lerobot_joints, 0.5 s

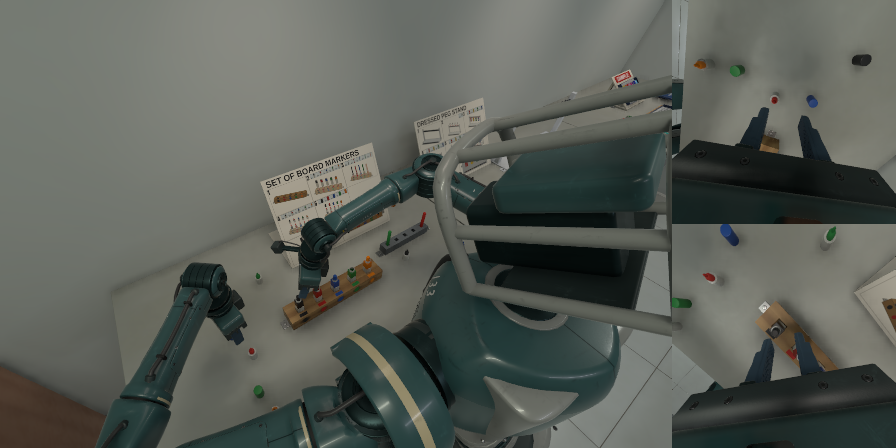R joints 95 -7 -102 84 -91 67 -149, 404 163 126, 12 20 -97, 87 -49 0, 30. L joints 83 79 -85 117 88 -89 140, 380 361 141, 0 0 -100, 98 21 0, 42. Torso joints 390. Base. Camera -17 331 811, 59 -38 -71, -54 -84 0
{"right_j1.pos": 94.8, "right_j2.pos": -6.6, "right_j3.pos": -101.8, "right_j4.pos": 83.5, "right_j5.pos": -91.0, "right_j6.pos": 66.5, "right_j7.pos": -149.3, "right_grip.pos": 27, "left_j1.pos": 83.2, "left_j2.pos": 78.7, "left_j3.pos": -85.4, "left_j4.pos": 116.5, "left_j5.pos": 87.7, "left_j6.pos": -88.5, "left_j7.pos": 140.3, "left_grip.pos": 38, "t1.pos": 390.2, "forward.pos": 0.0, "left.pos": 0.0, "turn_left.pos": 0.0}

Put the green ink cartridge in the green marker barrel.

{"right_j1.pos": 99.5, "right_j2.pos": 14.4, "right_j3.pos": -103.0, "right_j4.pos": 98.2, "right_j5.pos": -85.6, "right_j6.pos": 70.7, "right_j7.pos": -145.6, "right_grip.pos": 27, "left_j1.pos": 83.2, "left_j2.pos": 78.7, "left_j3.pos": -85.4, "left_j4.pos": 116.5, "left_j5.pos": 87.7, "left_j6.pos": -88.6, "left_j7.pos": 140.2, "left_grip.pos": 39, "t1.pos": 389.9, "forward.pos": -0.1, "left.pos": 0.0, "turn_left.pos": 0.0}
